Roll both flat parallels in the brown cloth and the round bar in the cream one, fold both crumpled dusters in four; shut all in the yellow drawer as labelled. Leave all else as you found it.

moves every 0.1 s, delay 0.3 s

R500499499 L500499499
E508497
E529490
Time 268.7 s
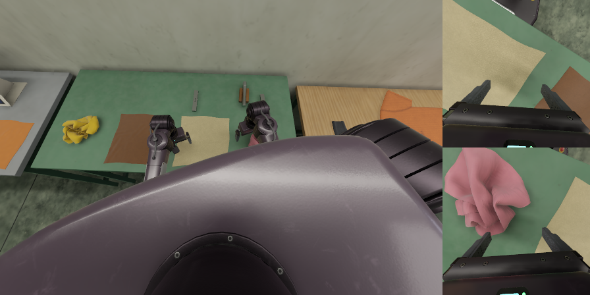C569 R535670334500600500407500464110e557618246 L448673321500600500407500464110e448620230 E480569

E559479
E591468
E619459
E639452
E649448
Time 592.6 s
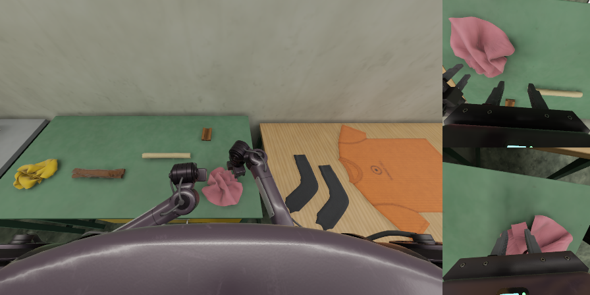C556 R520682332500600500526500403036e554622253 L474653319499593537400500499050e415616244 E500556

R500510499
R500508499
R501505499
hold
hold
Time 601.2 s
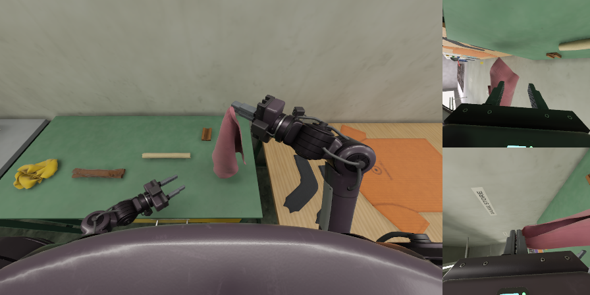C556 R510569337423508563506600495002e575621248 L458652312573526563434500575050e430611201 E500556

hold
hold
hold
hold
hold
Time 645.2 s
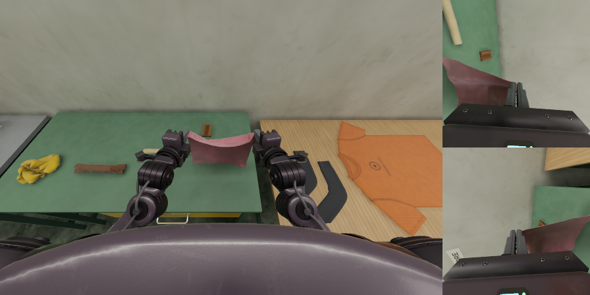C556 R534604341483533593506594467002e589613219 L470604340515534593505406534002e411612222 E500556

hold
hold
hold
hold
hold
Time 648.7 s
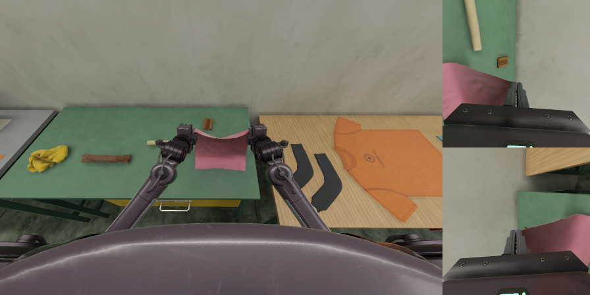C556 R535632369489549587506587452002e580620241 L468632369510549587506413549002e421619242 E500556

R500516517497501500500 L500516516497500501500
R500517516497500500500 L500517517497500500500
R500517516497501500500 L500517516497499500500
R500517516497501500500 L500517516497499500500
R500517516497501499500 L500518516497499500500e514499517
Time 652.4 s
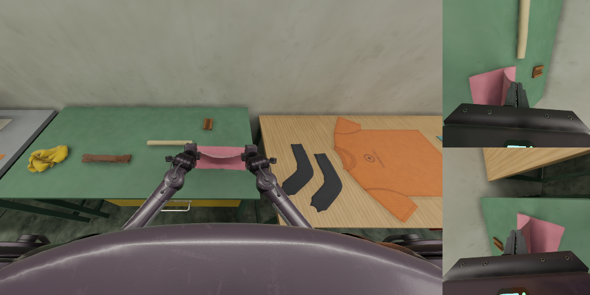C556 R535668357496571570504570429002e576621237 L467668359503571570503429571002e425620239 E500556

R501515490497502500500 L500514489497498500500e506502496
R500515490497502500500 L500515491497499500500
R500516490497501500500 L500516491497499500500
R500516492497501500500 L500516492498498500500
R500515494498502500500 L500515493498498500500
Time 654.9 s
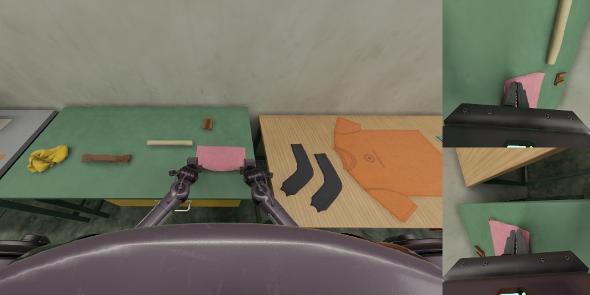C556 R536685347499577564501564423002e574621233 L467685348500577564499436577002e427621235 E500556

hold
R500498499500500500510 L500499499500500500510
R500498499500500500516 L500498499500500500516
R500498499
L500499499
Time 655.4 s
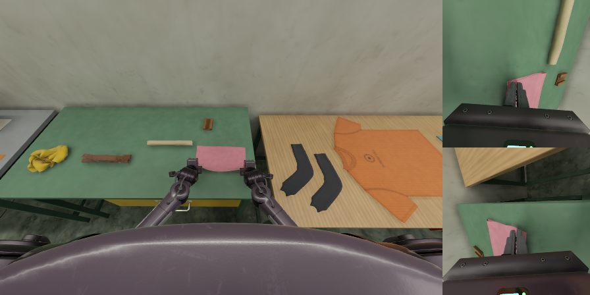C556 R535685346499577564501564423002e574621232 L466685348500577564499436577002e427621235 E500556

hold
hold
hold
hold
hold
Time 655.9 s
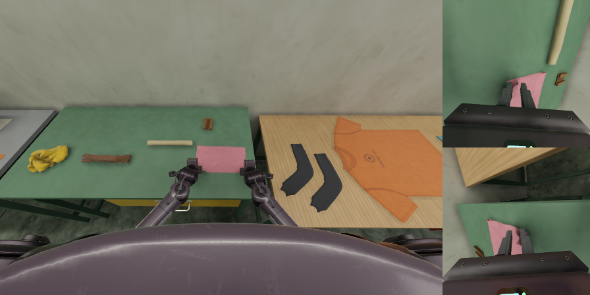C556 R535684346499577564501564423018e574621232 L466685348500577564499436577018e427621235 E500556

R500499498 L500499498
R500497494 L500497494
R500494489 L500494488
R500491485 L500491484
R500488484 L500488484
R500485487499500500500 L501485488499500500500
R500484491497500500500 L500483492497500500500
R500481494494500500500 L499481494495500500500
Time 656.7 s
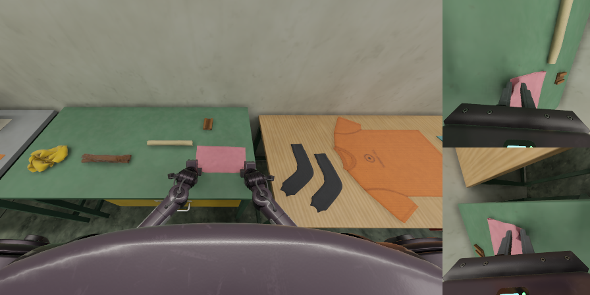C556 R535681341499577564501564423018e577620228 L466682343500577564499436577018e424620230 E500556

R501480495493500500500 L500480495493500500500
R501487497496500500500 L500487497
L500495499
R500499499
hold
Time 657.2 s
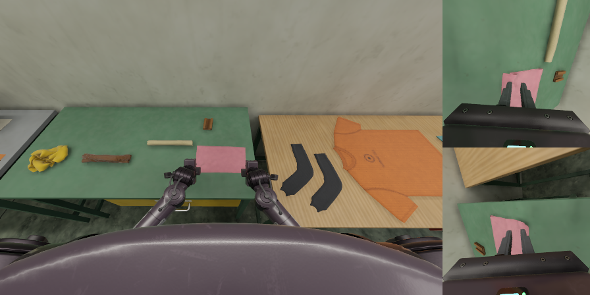C556 R536672337499582557501557418018e578619227 L466672339500582557499443582018e423619229 E500556

R499499499500501500503 L501500499500499500500
R498501500499507504500 L501501500499493497500
R497503502498514507500 L501503501498487493503e518505499
R496504502498516508500 L502504501498484491500
R496504501498516509500e478505502 L502504500498484491505
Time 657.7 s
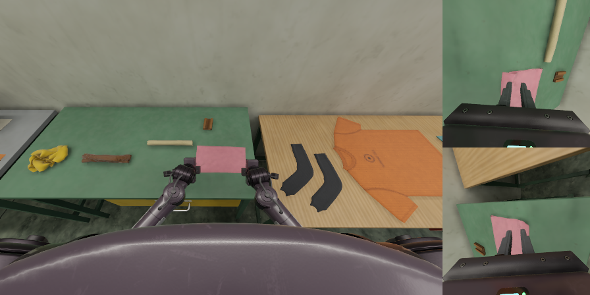C556 R535672338500582557495557418021e577620228 L467672340499582557494443582018e424619230 E500556

R497503501498516509500e477504501 L501503500498484492500
R496503500498516508504 L501503500498484492500
R496503501498516508500 L502504501498484491500
R496504501498516509500 L502504501498484491503
R496504501498516509500 L502503501498484492500
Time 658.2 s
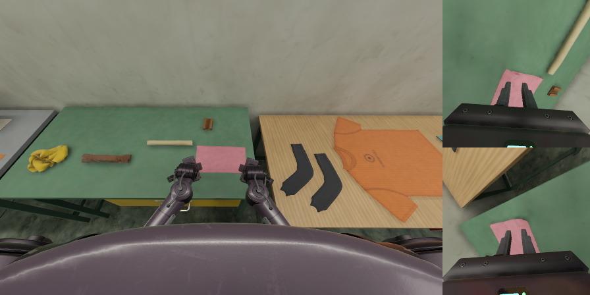C556 R533674339503585552458549423025e566622229 L468675341496585552457451576023e435622230 E500556

R496504501498516509503 L502503500498484492500
R496503501498516508500 L502503500498483491500
R496503501498517508500 L502504500498483491504
R496504501498516509500 L502504501498484492500
R496504501498516509503 L502503501498484492500
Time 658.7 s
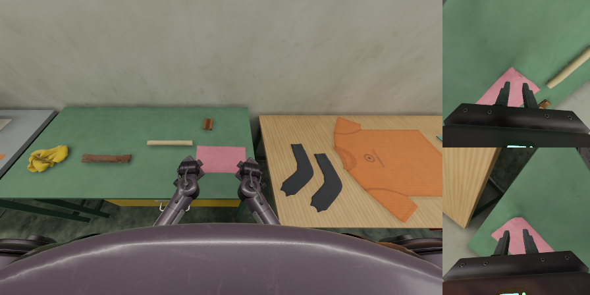C556 R531677340504588548432537437028e556623231 L468677341495588548430463561026e445623231 E500556

R496503501498516508500 L502503500498484491500
R496503501498516508500e490499508 L502504500498484491503
R495503501498516509500e495500508 L503504500498484492500
R495503501498516509504e498500507 L503503501498484492500
R496504501498516509500e501501508 L502503501498484491500e506500506
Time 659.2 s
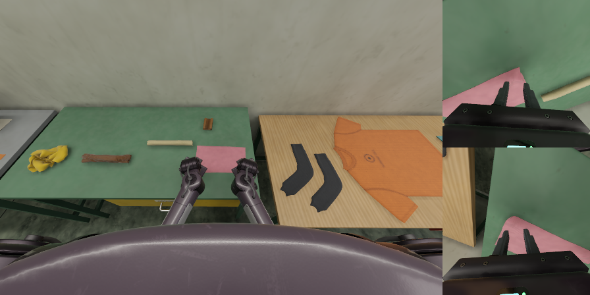C556 R529679341504590543410522462031e547622233 L470679342496590543410479537033e455622233 E500556

R496504501498516509500e502501507 L502503500498484491503e497501506
R495503501498516508500e501501507 L502503500498485491500e497501506
R496503501498515508500e500500506 L502503500498486492500e499500505
R497501500499509505500 L501502500499491495500
hold
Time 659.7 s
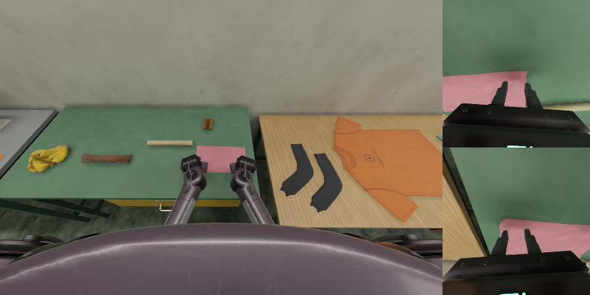C556 R526682342501592538400505491035e547622237 L471681343499592538400496508036e458622235 E500556

hold
hold
hold
hold
R500509499 L500508499
R499517500e498500501 L501517499500499501500e498500503
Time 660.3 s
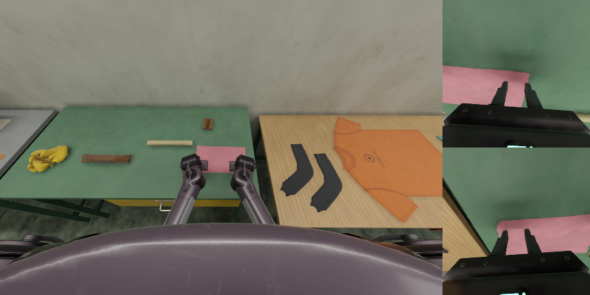C556 R525682342500593537400500499035e547622237 L471682343500593537400500500036e458622236 E500556

R499515500e502501502 L502515499e495501503
R499509500e504501502 L501509499e495501502
R500504499e502500501 L500504499
R500503499500500501494 L500503499500500500493
hold
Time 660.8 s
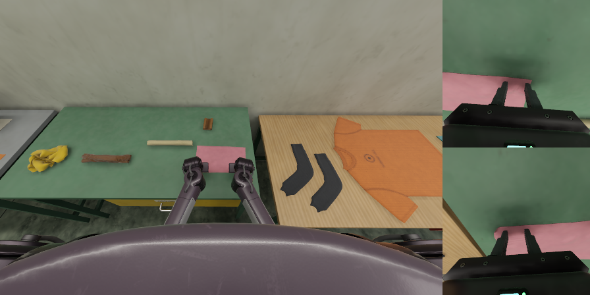C556 R525688343500593537400500499035e547622238 L472688343499593537400499499036e457622236 E500556

hold
L500503499499500500504
hold
hold
R499503498500500500494 L499503499500500500494
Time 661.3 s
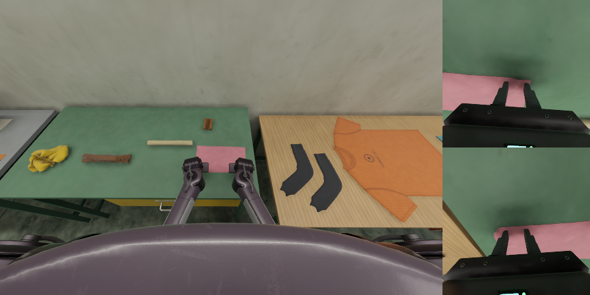C556 R525688343500593538400500500029e547622238 L472688344499593538400500499029e457622237 E500556

hold
L499503499500500500493
L499503499500500500504
hold
hold
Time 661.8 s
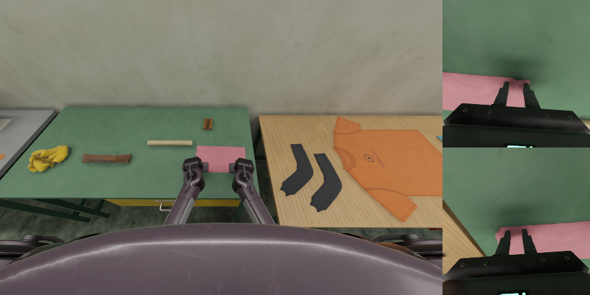C556 R525688343500592538400500500024e547622238 L472688344499593538400500499025e457622237 E500556

R498503498499500500493 L500503499499500500494
hold
L500503499500501500493
L499503499500501500504
L499503498
hold
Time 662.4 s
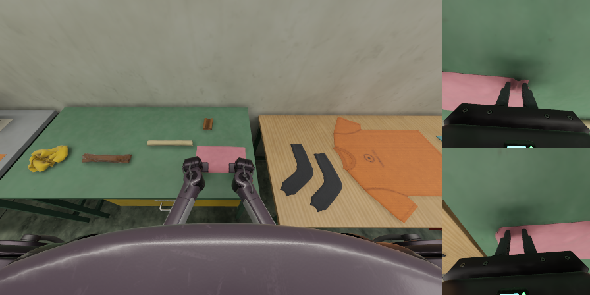C556 R525688343500592538400500500024e547622239 L472688344499593538400500499020e457622237 E500556

R498503498499499501493 L499503498500500500494
hold
L499503498499500500493
R499503499500500500500 L499503498499500500504
hold
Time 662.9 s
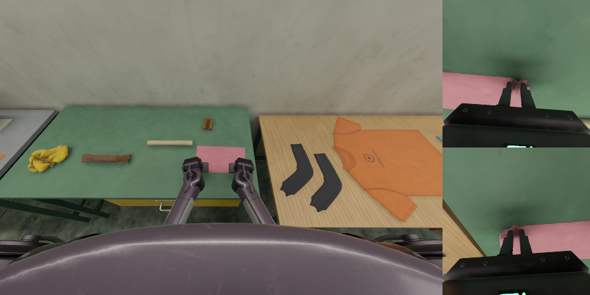C556 R525688343499593538400500499011e547622238 L472688344500592538400500499018e457622237 E500556

R500503499500500500496 L498503499499499501496
hold
L498503499500500500495
hold
R500503498499500500497 L498503498500500500497
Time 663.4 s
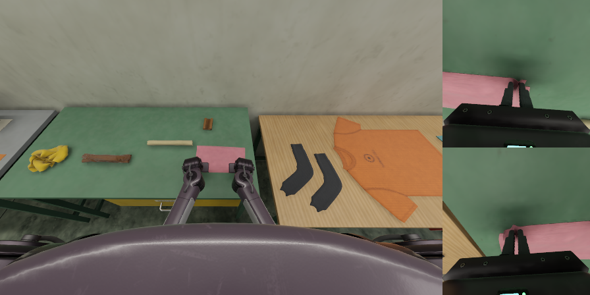C556 R525688343499592538400500499007e547622238 L472688344499593537400500499012e457622237 E500556

hold
hold
hold
R504503499500501499497
hold
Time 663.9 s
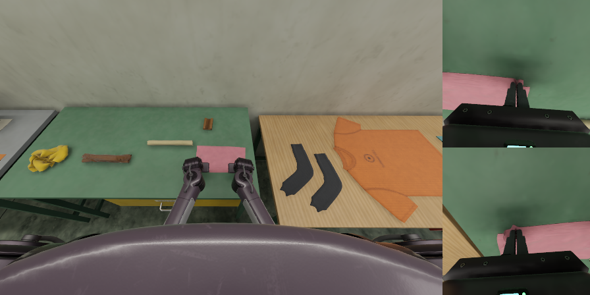C556 R524688343498593537400499499002e547622238 L473688344501592538400501499002e458622236 E500556

R505503499
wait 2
R501501500 L501501499
R498499500 L505499500
R496495501 L505495501
R496489503 L505489502
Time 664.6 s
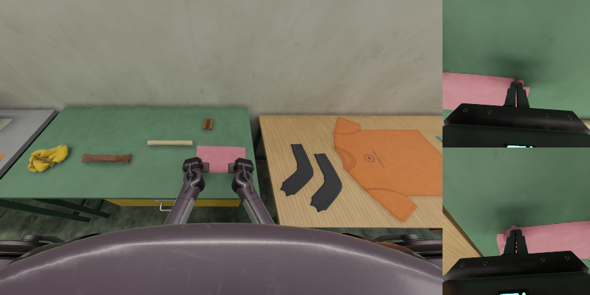C556 R523688343499593538400499499002e547622238 L473688344500593538400501499002e458622237 E500556

R497482508501500500500 L503482508
R499477514 L501477514501500500500
R500473520502500500500 L500473521502500500500
R500470525503500500500 L500471526503500500500
R500468526504500500500 L500468528503500500500
